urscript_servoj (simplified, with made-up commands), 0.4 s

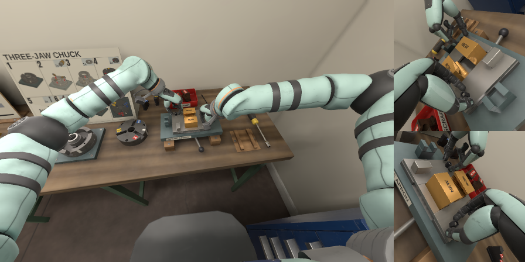R joints 92 59 -84 121 74 -73 91, 486 -80 90, -1 -1 -100, 92 40 -1, 8, tips 13 26 105, 14 55 106, 5 38 53. L joints 77 38 -53 77 123 -85 -19, 551 39 91, 0 1 -100, 2 100 1, 8, tips 13 -25 104, 13 -53 105, 5 -38 53. Torso joints 217. Base. Camera 156 -8 490, 59 -7 -80, -9 -100 1
right: servoj([1.6098, 1.0211, -1.4585, 2.1149, 1.2960, -1.2736, 1.5927])
right: rq_move(230)
right: set_thumb([0.013, 0.026, 0.105])
right: set_index([0.014, 0.055, 0.106])
right: set_middle([0.005, 0.038, 0.053])
left: servoj([1.3429, 0.6633, -0.9218, 1.3424, 2.1404, -1.4857, -0.3360])
left: rq_move(230)
left: set_thumb([0.013, -0.025, 0.104])
left: set_index([0.013, -0.053, 0.105])
left: set_middle([0.005, -0.038, 0.053])
set_torso([0.217])
set_base([0.000, 0.000, 0.0000])

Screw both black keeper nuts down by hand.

right: servoj([1.5378, 1.0711, -1.4008, 1.8809, 1.9033, -0.8724, 0.0761])
right: rq_move(226)
right: set_thumb([0.013, 0.024, 0.105])
right: set_index([0.013, 0.054, 0.105])
right: set_middle([0.005, 0.037, 0.057])
left: servoj([1.3638, 0.8006, -1.0847, 1.7171, 1.4821, -1.2337, 0.8010])
left: rq_move(228)
left: set_thumb([0.013, -0.024, 0.105])
left: set_index([0.013, -0.054, 0.105])
left: set_middle([0.005, -0.036, 0.060])
set_torso([0.218])
